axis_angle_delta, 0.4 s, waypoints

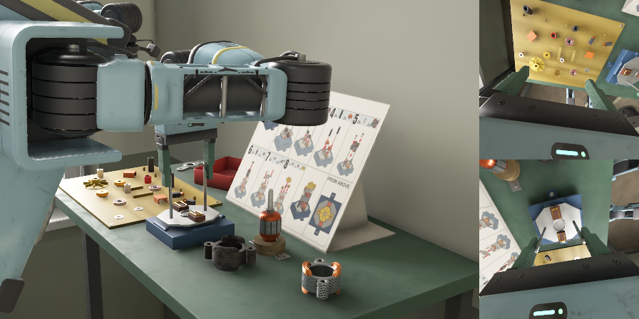R 393 -34 111, 0 -2 -100, -100 10 0, 82. L 423 251 185, 1 0 -100, -13 -99 0, 110. Base. Camera -297 -1055 500, 60 75 -28, 78 -63 0

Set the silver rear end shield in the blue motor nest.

right position: 0.0 0.0 -0.5; gripper: 7.2
left position: 0.0 0.0 0.0
base: 0.0 0.0 0.0
